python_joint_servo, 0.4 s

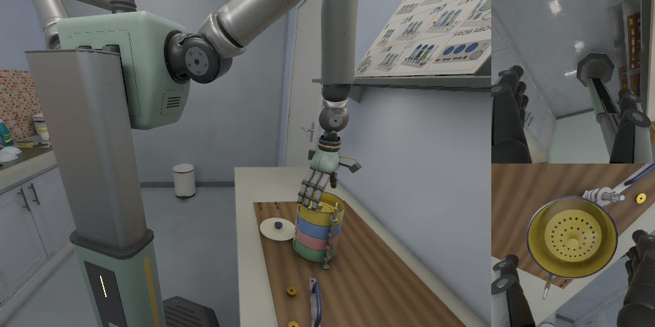R joints 14 127 -77 126 -24 4 -57, 161 -568 1041, 1 1 -100, -90 43 -1, 126, tips 0 -86 139, 23 83 141, 0 84 141, -23 83 142. L joints -8 140 22 113 -73 48 -136, 429 361 1371, 0 0 -100, 0 -100 0, 126, tips 0 76 145, 23 -74 147, 0 -74 147, -23 -74 147. Torso joints 906. Base. Camera -500 -547 1367, 88 31 -35, 34 -94 2
right.servo_j([0.252, 2.224, -1.335, 2.201, -0.422, 0.075, -0.997])
right.gripper.move(0.126)
right.move_thumb(0.000, -0.086, 0.139)
right.move_index(0.023, 0.083, 0.141)
right.move_middle(0.000, 0.084, 0.141)
right.move_ring(-0.023, 0.083, 0.142)
left.servo_j([-0.147, 2.443, 0.391, 1.965, -1.281, 0.835, -2.370])
left.gripper.move(0.126)
left.move_thumb(0.000, 0.076, 0.145)
left.move_index(0.023, -0.074, 0.147)
left.move_middle(0.000, -0.074, 0.147)
left.move_ring(-0.023, -0.074, 0.147)
torso.move(0.906)
base.move(0.000, 0.000, 0.000)

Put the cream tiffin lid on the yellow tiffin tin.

right.servo_j([0.253, 2.232, -1.337, 2.205, -0.422, 0.078, -0.998])
right.move_thumb(0.000, -0.085, 0.139)
right.move_index(0.023, 0.084, 0.141)
